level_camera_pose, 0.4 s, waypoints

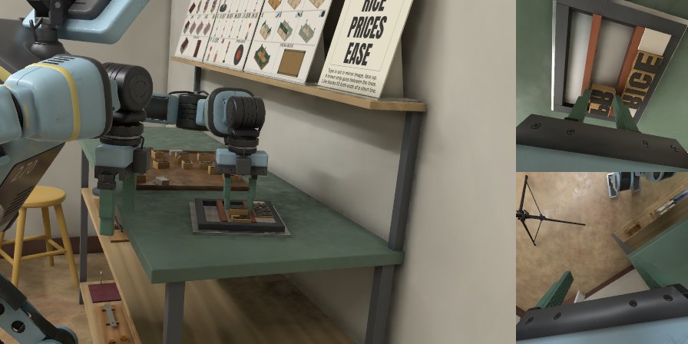R -202 292 904, 0 100 0, 5 0 100, 110. L -15 359 1271, 0 100 0, 99 0 14, 41. Base. Camera 410, 2 22 98, 100 -8 0
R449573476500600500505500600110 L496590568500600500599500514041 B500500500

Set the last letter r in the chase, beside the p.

L497591567501600500599499514031
